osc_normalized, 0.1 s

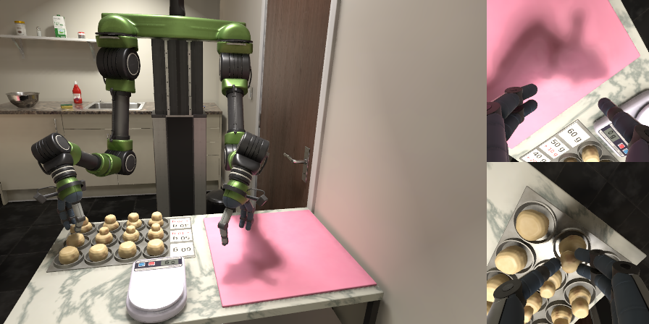R 472 -329 73, 1 0 -100, -76 -65 -1, 18, tips 0 -18 145, 12 17 146, -12 18 146. L 642 126 111, 0 0 -100, 70 -71 0, 80, tips 0 49 145, 12 -48 146, -12 -48 147. Base. Camera 1361 -34 563, -92 22 -32, 22 97 4

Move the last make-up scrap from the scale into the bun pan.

[-0.002, 0.000, -0.026, 0.000, 0.000, 0.000, 0.73, 0.000, 0.000, 0.000, 0.000, 0.000, 0.000, 0.000, 0.000, 0.000, 0.000, 0.000, 0.000, 0.000, 0.000, 0.000, -0.28, 0.000, 0.000, 0.000, 0.000, 0.000, 0.000, 0.000, 0.000, 0.000, 0.000, 0.000, 0.000]
